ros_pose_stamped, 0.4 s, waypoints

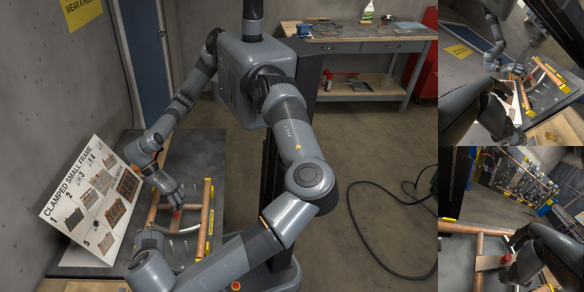R 377 86 128, -3 -1 -100, -58 82 1, 52, tips 17 12 123, 27 80 124, 6 81 125, -16 81 121. L 465 383 248, 23 -25 -94, 19 96 -21, 80, tips 17 1 124, 28 -95 125, 6 -95 125, -17 -95 121. Base. Camera 403 847 912, -21 -77 -60, -96 29 -3
right_pose: {position: {x: 0.3769, y: 0.0860, z: 0.1275}, orientation: {x: 0.303, y: -0.953, z: -0.002, w: 0.015}}
right_gripper: {position: 0.0517}
right_thumb: {thumb_x: 0.0170, thumb_y: 0.0125, thumb_z: 0.1234}
right_index: {index_x: 0.0266, index_y: 0.0802, index_z: 0.1242}
right_middle: {middle_x: 0.0056, middle_y: 0.0812, middle_z: 0.1248}
right_ring: {ring_x: -0.0156, ring_y: 0.0810, ring_z: 0.1210}
left_pose: {position: {x: 0.4648, y: 0.3832, z: 0.2476}, orientation: {x: 0.084, y: 0.981, z: -0.119, w: 0.126}}
left_gripper: {position: 0.0798}
left_thumb: {thumb_x: 0.0168, thumb_y: 0.0013, thumb_z: 0.1237}
left_index: {index_x: 0.0280, index_y: -0.0950, index_z: 0.1248}
left_middle: {middle_x: 0.0056, middle_y: -0.0949, middle_z: 0.1246}
left_ring: {ring_x: -0.0169, ring_y: -0.0950, ring_z: 0.1210}
base: {forward: 0.0000, left: 0.0000, turn_left: 0.000}

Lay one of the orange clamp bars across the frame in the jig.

right_pose: {position: {x: 0.3495, y: -0.0704, z: 0.1551}, orientation: {x: 0.379, y: -0.923, z: 0.032, w: -0.067}}
right_gripper: {position: 0.0521}
right_thumb: {thumb_x: 0.0171, thumb_y: 0.0121, thumb_z: 0.1234}
right_index: {index_x: 0.0263, index_y: 0.0804, index_z: 0.1242}
right_middle: {middle_x: 0.0056, middle_y: 0.0806, middle_z: 0.1247}
right_ring: {ring_x: -0.0153, ring_y: 0.0812, ring_z: 0.1210}
left_pose: {position: {x: 0.4646, y: 0.3825, z: 0.2480}, orientation: {x: 0.084, y: 0.981, z: -0.118, w: 0.126}}
left_gripper: {position: 0.0796}
left_thumb: {thumb_x: 0.0169, thumb_y: 0.0014, thumb_z: 0.1232}
left_index: {index_x: 0.0284, index_y: -0.0952, index_z: 0.1248}
left_middle: {middle_x: 0.0056, middle_y: -0.0951, middle_z: 0.1246}
left_ring: {ring_x: -0.0173, ring_y: -0.0948, ring_z: 0.1210}
base: {forward: 0.0002, left: 0.0000, turn_left: 0.000}
